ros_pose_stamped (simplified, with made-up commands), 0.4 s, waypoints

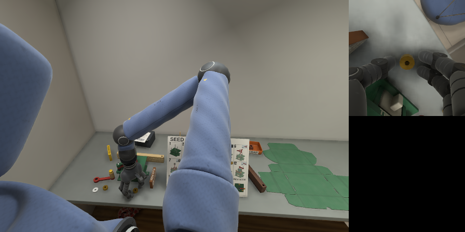R 507 72 22, 0 0 -100, -82 58 0, 38, tips 0 -31 177, 15 29 178, -15 29 178. Base. Camera 10 -239 798, 84 16 -51, 19 -98 -1
pose: {position: {x: 0.5072, y: 0.0717, z: 0.0221}, orientation: {x: -0.459, y: 0.889, z: -0.001, w: 0.001}}
gripper: {position: 0.0378}
thumb: {thumb_x: 0.0000, thumb_y: -0.0309, thumb_z: 0.1766}
index: {index_x: 0.0152, index_y: 0.0294, index_z: 0.1779}
middle: {middle_x: -0.0152, middle_y: 0.0293, middle_z: 0.1779}
base: {forward: 0.0000, left: 0.0000, turn_left: 0.000}

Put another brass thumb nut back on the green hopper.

pose: {position: {x: 0.5070, y: 0.0717, z: 0.0202}, orientation: {x: -0.463, y: 0.886, z: 0.000, w: 0.000}}
gripper: {position: 0.0280}
thumb: {thumb_x: 0.0000, thumb_y: -0.0259, thumb_z: 0.1766}
index: {index_x: 0.0152, index_y: 0.0245, index_z: 0.1779}
middle: {middle_x: -0.0152, middle_y: 0.0240, middle_z: 0.1779}
